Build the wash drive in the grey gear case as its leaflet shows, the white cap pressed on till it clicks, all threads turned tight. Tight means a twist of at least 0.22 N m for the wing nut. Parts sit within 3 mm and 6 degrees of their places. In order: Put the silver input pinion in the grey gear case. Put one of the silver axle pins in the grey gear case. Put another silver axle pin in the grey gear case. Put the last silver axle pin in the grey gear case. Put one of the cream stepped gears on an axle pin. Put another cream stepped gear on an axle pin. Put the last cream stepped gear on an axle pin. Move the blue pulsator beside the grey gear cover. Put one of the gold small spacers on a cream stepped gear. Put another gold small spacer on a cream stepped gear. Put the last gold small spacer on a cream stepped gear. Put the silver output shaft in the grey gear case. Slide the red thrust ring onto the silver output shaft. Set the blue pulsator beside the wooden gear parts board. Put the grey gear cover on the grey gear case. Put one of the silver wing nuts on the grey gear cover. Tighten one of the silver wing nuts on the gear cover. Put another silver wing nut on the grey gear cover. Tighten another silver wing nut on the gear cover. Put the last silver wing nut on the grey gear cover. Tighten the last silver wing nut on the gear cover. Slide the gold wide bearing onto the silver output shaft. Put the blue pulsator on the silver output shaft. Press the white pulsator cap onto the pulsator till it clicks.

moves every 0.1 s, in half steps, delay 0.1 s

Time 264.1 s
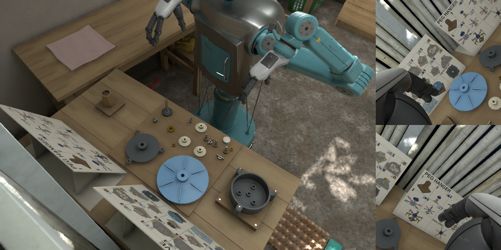C554 R483630429500600500422500437096t515488623i521606624m504606625e475608507 L552656394500600500578500563096t515512623i521394624m504394625e629650401

hold
Lm500502500
Li498500500m500519499
Li496500500m500544485
Li495500500m501555462
Lm502541456
Li498500500
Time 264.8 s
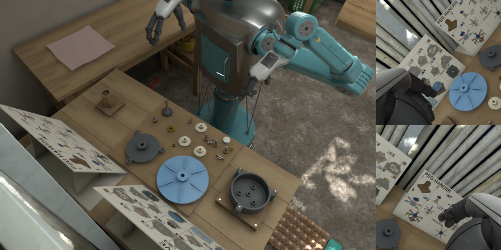C554 R483630429500600500422500437096t515488623i521606624m504606625e475608507 L552656394500600500578500563076t515512623i517395624m505447600e629650401

Lm501504487
Lm501502493
Lm500500495
hold
R500502500e497496500 L500502500e497504495
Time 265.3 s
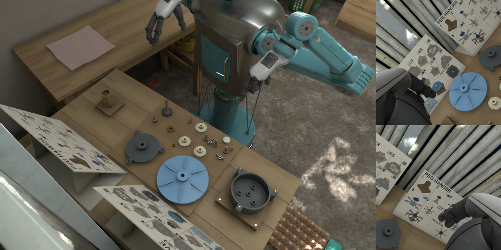C554 R483630429500600500422500437096t515488623i521606624m504606625e475608507 L552656394500600500578500563072t515512623i516395624m506457575e629650401

Re496492502 Le495506491
Re495486503 Le498500493
R498502499e493484505 Le512484507
Re493480505 Le525468523
Re493478505 L500502500e530458530
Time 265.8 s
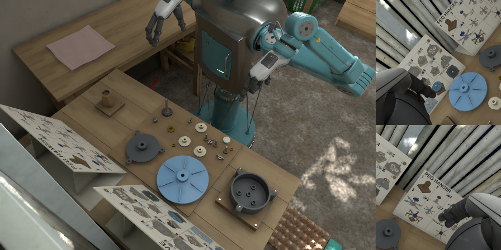C554 R483630428500600500422500437096t515488623i521606624m504606625e474606507 L552656394500600500578500563072t515512623i516394624m506456574e630650400

Re492476506 Le531454531
Re492474506 Le528452529
Re494472508 Le525452526
Re495472506 Le522454521
Re495472506 Le520454519
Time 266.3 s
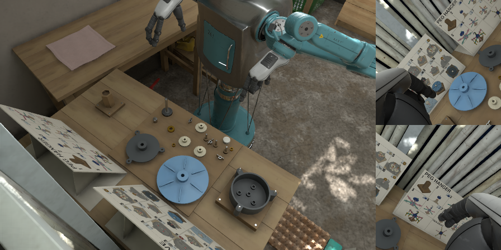C554 R483630428500600500422500437096t515488623i521606624m504606625e472599509 L552656394500600500578500563072t515512623i516394624m506456574e638638408

Re496472505 Le517454517
Re496472505 Le514456514
R500500500e496472505 Le512458510
Re497476503 Le511462509
R500500500e497480503 L500498500e508466506
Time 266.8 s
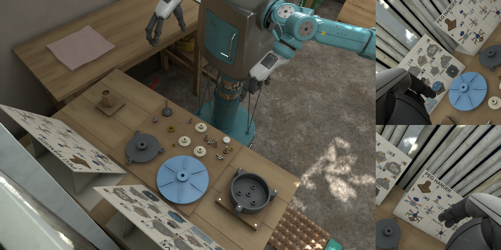C554 R483630428500600500422500437096t515488623i521606624m504606625e471591510 L552656394500600500578500563072t515512623i516394624m506456574e642626412

Re497482503 Le506472505
R502498501e499484502 L500498500e505476504
Re499488502 Le503484503
R500498500 L500498500
hold
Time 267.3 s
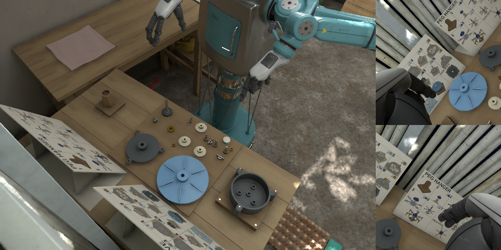C554 R484630429500600500422500437096t515488623i521606624m504606625e471586511 L552656394500600500578500563072t515512623i516394624m506456574e643619413

hold
hold
hold
hold
B500500499
B503501490
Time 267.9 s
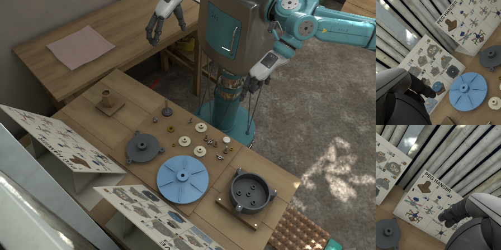C554 R484630429500600500422500437096t515488623i521606624m504606625e471586510 L552656394500600500578500563072t515512623i516394624m506456574e643619413

B507502474
B512503458
B514504450
B513504452
B510502464
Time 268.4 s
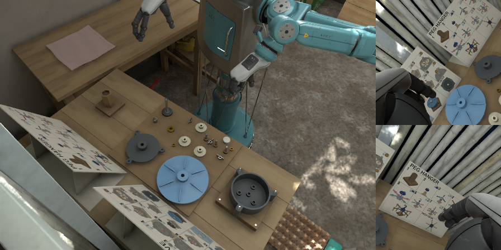C554 R471630434500600500415500447096t515488623i521606624m504606625e468586517 L535656392500600500585500553072t515512623i516394624m506456574e628619400

B505501483
hold
hold
hold
hold
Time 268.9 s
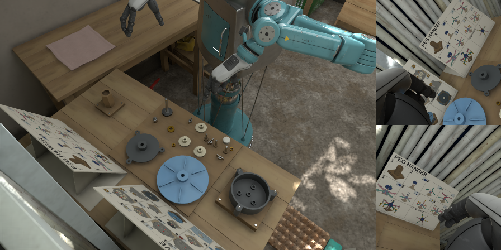C554 R464630438500600500412500453096t515488623i521606624m504606625e466586521 L525656392500600500588500547072t515512623i516394624m506456574e618619394

hold
hold
hold
hold
L496502499
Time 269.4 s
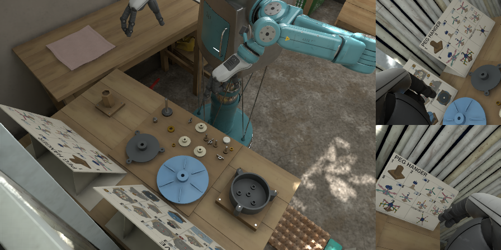C554 R464630438500600500412500453096t515488623i521606624m504606625e466586521 L525656392500600500588500547072t515512623i516394624m506456574e618619394

L487506494496502499500
L478510489494504498500
L467512486493504496500
L456516484491504498500
L449522483490504499500
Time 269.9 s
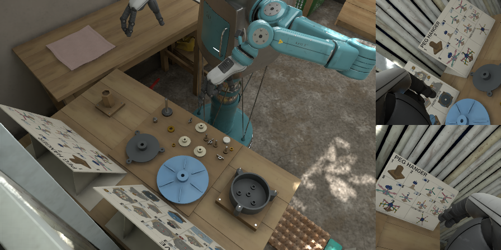C554 R464630438500600500412500453096t515488623i521606624m504606625e466586521 L521658390502600496589500546072t515512623i516394624m506456574e613622389

L440528484489502501500
L433534486490500502500
L431540489492498504500e421572473
L433546493495494506500e422588484
L437552497499488507500e429594495
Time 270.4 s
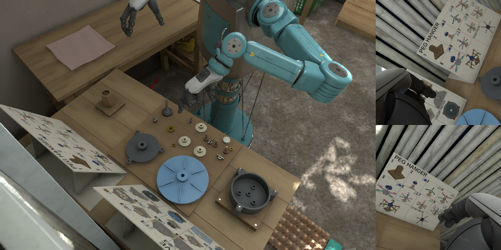C554 R464630438500600500412500453096t515488623i521606624m504606625e466586521 L504666385501599488590505544072t515512623i516394624m506456574e594636380

L443556499502484507500e431598508
L449560502503482505500e436600520
L459564505506478505500e447598532
L472566508507476504500e457592539
L484564510508476499500e466584544
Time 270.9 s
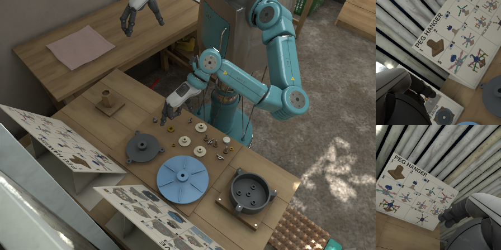C554 R464630438500600500412500453096t515488623i521606624m504606625e466586521 L489682386497600491581507558072t515512623i516394624m506456574e576662383

L489558509508478499500e471570544
L494550510508480499500e479558540
L499542510507484498500e485544534
L501530508505490497500e491528526
L502518504503494497500e496516515
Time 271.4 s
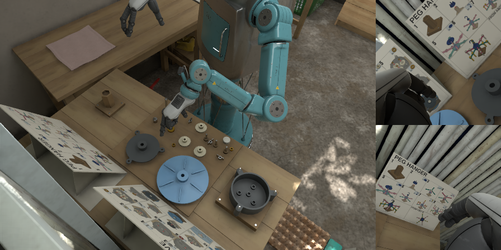C554 R464630438500600500412500453096t515488623i521606624m504606625e466586521 L487696389499600499569501573072t515512623i516394624m506456574e569680394

hold
hold
hold
hold
R489514519 L493498512499512502500t500497501i500503501
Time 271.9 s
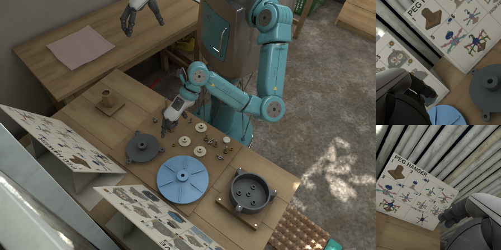C554 R464630438500600500412500453096t515488623i521606624m504606625e466586521 L487699389500600500567500574072t515512623i516394624m506456574e568682396

R475528539 L484498526497524503500t500491501i500508501
R465538557 L475510536497530503500t500489501i500511501
R460542566 L471526544499532502500t500489501i500512500
R459548568e458514569 L470534545499530502500t500491497i500513491
R459548568e465514567 L471536544499526504500t500489491i500513485
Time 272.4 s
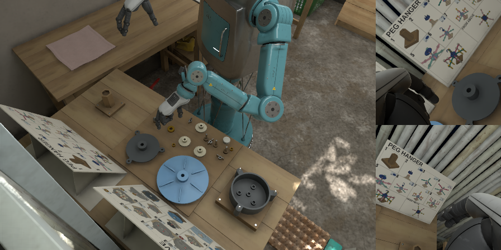C554 R456639451500600500412500452096t515488623i521606624m504606625e458589532 L481702398498600499582502557052t515500625i516409625m506456574e568683397

R459546568 L473538542500522503500t500488485i500511484
R459546568 L471540544499518502500t501490485i501510490
R459546568 L470540542499514502500t501490490i501509496
R459546568 L473540542500510503500t501490495i501503499
R459546568e483526567 L474542541500506503500t500495499
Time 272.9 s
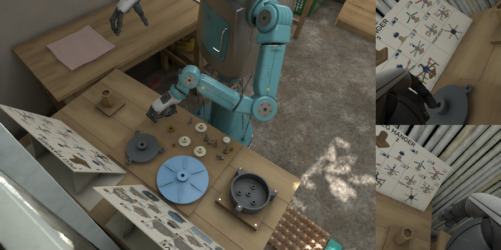C554 R445651470500600500412500452096t515488623i521606624m504606625e449595551 L473713409497600498591504542025t517482607i517428607m506456574e565687402

R459546568e488524571 L474544541500504500500t500497499i501507498m500500499
R459546565 L472544539500504500500t500502500i500502500m500501500
R462544562 L474544538t500498500i500502501
R470536551 L476546538t500499499i500502500
R478526539 L478548536t501490497i502510496m500500497
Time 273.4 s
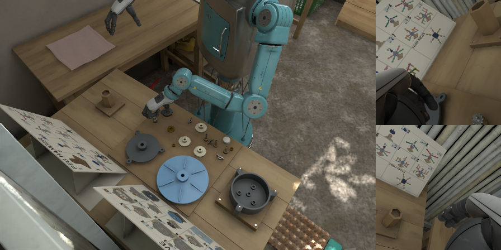C554 R435664487500600500412500452096t515488623i521606624m504606625e445603570 L466725420496600498592504538019t517478607i517430608m506457574e560692410

R489514519 L484546526t500499500i500501500m500499500
R495504506 L490538515i499496502
L495522506i499494502
hold
Li500499500
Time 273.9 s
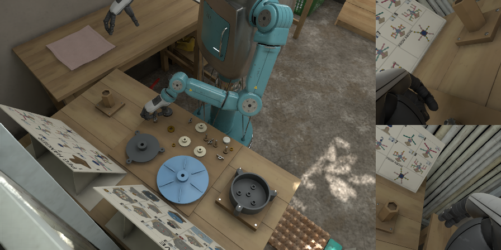C554 R433666491500600500412500452096t515488623i521606624m504606625e445606575 L463734425496600498592504538017t517476606i517431608m506456574e558696416

hold
L500502500t501497500i500503500
L500514500t501495500i500505500
L502528501
L503532500i501505500
L502526501t500498500i501505500
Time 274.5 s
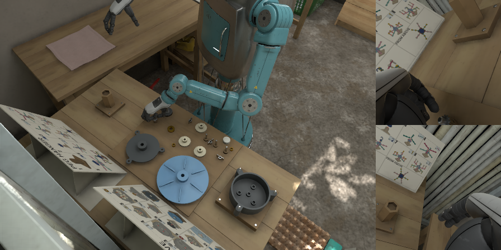C554 R432666491500600500412500453096t515488623i521606624m504606625e445606575 L463738425496600498592505538012t517472606i517434608m506456574e558696417

L500516500i501505500
Lt500498500i500505500
Lt500497500i500505500
Lt500496500i500503500
Lt500500499i500502499
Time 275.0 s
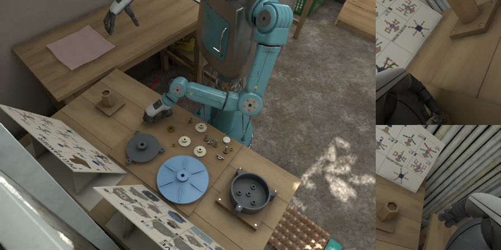C554 R432666491500600500412500453096t515488623i521606624m504606625e445606575 L463741425496600498592505538006t517469607i518440609m506456574e559697418

Lt501498498i501504497m500500498
Lt501496497i501505496m500500497
Li501505497m500500497
Lm500500497
Lt500497498m500500497
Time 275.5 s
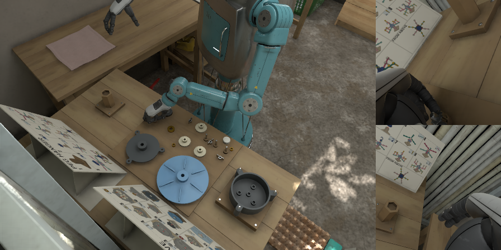C554 R433666491500600500412500453096t515488623i521606624m504606625e445606575 L463741425496600498592505538006t518469606i518439608m506456571e559697417

L500496500m500500497
L500478500
L501456498i501506497m500500497
L513450487500488500500t500496499i501506498m500500497
L525456476500474500500e508498491
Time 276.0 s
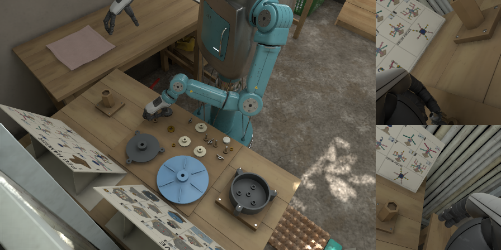C554 R433666491500600500412500453096t515488623i521606624m504606625e445606575 L464734424495600498592505539004t518468606i518441608m506456567e559696416

L534468469500466500500m500500497
L539476462500462500500
L543482458500462500500
L547484456500462497500
L550482453500462497500
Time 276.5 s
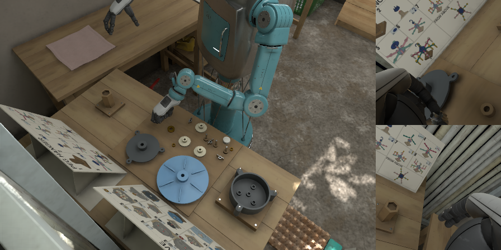C554 R433666491500600500412500453096t515488623i521606624m504606625e445606575 L474727415496600497574505567004t518468607i518441608m506456563e563697416

L551482451500460500500
L555482447500460500500
L560480441498462499500
L568480434498462499500e535490483
L575482429498462499500
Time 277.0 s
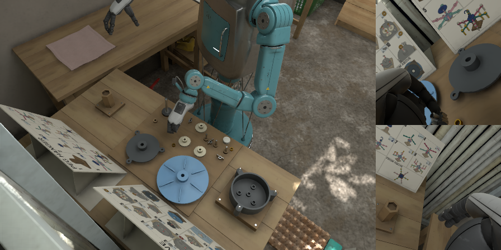C554 R432666491500600500412500453096t515488623i521606624m504606625e445606575 L489722400497600496545505589004t518468607i518441608m506456563e570697415

L578480425501466498500
L578482425501470498500
L580482423498474499500
L580484423498478499500e561474480
L581486425498482499500e564470480
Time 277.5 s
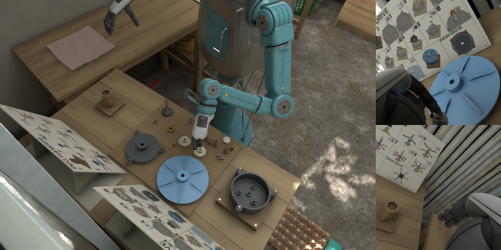C554 R432666491500600500412500453096t515488623i521606624m504606625e445606575 L511717379499600496518504598004t518468607i518441608m506456563e584693411

L581488425498486499500e564468486
L580490423500488500500
L581492422500490500500
L581496422
L581500422498496499500
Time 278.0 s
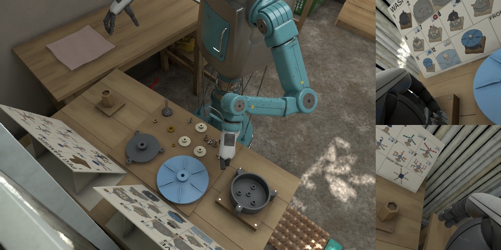C554 R433666491500600500412500452096t515488623i521606624m504606625e445606575 L532714358499600496506504600004t518468607i518441608m506456563e601685408

L580506423
L577516426
L569532436e528486510
L555546450500498500500e518492510
L532548472
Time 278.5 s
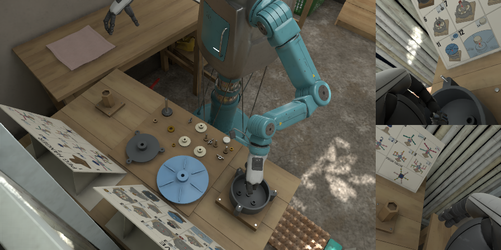C554 R433666491500600500412500452096t515488623i521606624m504606625e445606575 L553719339500600496505504600004t518468607i518441608m506456563e612679410

L511544491
R500500500 L501528498
hold
hold
hold
L497502503497500497500
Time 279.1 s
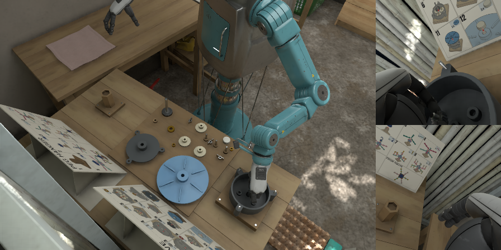C554 R433666491500600500412500453096t515488623i521606624m504606625e445606575 L555726336500600496504504600004t518468607i518441608m506456563e612681412

L496506505495500493500
L496508505497500495500
L497508503
L499510502
L500510500
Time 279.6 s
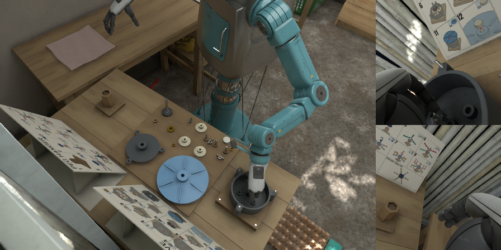C554 R433666491500600500412500453096t515488623i521606624m504606625e445606575 L555728337503600493505506600004t518468607i518441608m506456563e611681412

L500510500
L500510500
L500510500
L500500500
hold
